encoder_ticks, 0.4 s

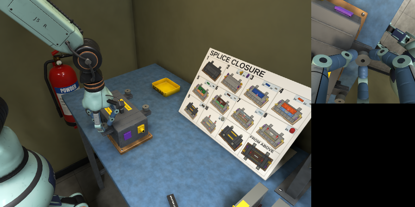R joints 15 -4 138 4 38 167, 267 -75 113, 0 0 -100, -100 9 0, 22, tips 0 -19 147, 17 10 147, -17 9 147. Torso joints 259. Base. Camera 121 -600 581, 46 66 -60, 81 -59 -2
2223,1999,3617,2091,2484,3950,22,0,-19,147,17,10,147,-17,9,147,259,0,0,2048

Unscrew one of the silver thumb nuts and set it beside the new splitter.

2222,2000,3617,2088,2483,3430,5,0,-9,142,2,1,139,-1,1,139,259,0,0,2048
